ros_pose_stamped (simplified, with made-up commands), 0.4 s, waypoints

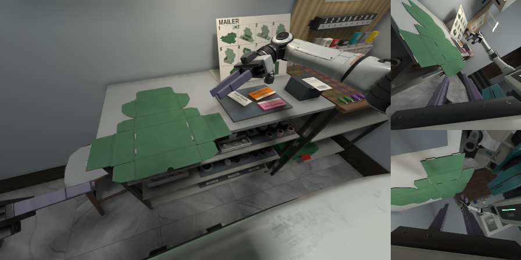R 486 -211 147, -19 90 -39, -90 0 43, 44. L 340 201 46, 18 -95 -26, -42 -32 85, 43. Base. Head -18 49. Camera 144 -24 405, 62 -20 -76, -31 -95 0
right_pose: {position: {x: 0.4861, y: -0.2111, z: 0.1475}, orientation: {x: -0.500, y: 0.665, z: 0.502, w: 0.236}}
right_gripper: {position: 0.0442}
left_pose: {position: {x: 0.3401, y: 0.2010, z: 0.0457}, orientation: {x: 0.785, y: -0.121, z: 0.204, w: 0.572}}
left_gripper: {position: 0.0435}
base: {forward: 0.0000, left: 0.0000, turn_left: 0.000}
head: {pan: -0.313, tilt: 0.857}

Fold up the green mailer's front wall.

right_pose: {position: {x: 0.4826, y: -0.2099, z: 0.1552}, orientation: {x: -0.399, y: 0.687, z: 0.577, w: 0.190}}
left_pose: {position: {x: 0.3115, y: 0.1730, z: 0.0041}, orientation: {x: 0.688, y: 0.177, z: 0.194, w: 0.677}}
base: {forward: 0.0000, left: 0.0000, turn_left: 0.001}
